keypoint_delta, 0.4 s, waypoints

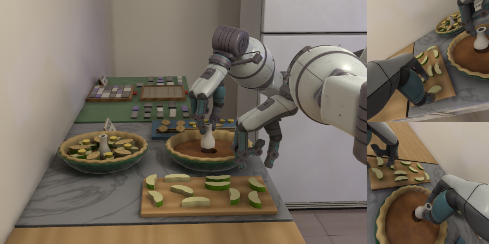R 65 414 1257, 0 100 -1, -72 0 -69, 7, tips 21 38 153, 24 76 155, 9 54 81. L 171 436 1051, 0 100 0, 97 0 24, 27, tips 22 -25 153, 22 -91 155, 9 -54 93. Camera 513, 0 30 95, 100 0 0

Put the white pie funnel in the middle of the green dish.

R504514507494501491504500501t501506499i501494499m500500500 L500500500504500501496500499t500500500i500500500m500500500
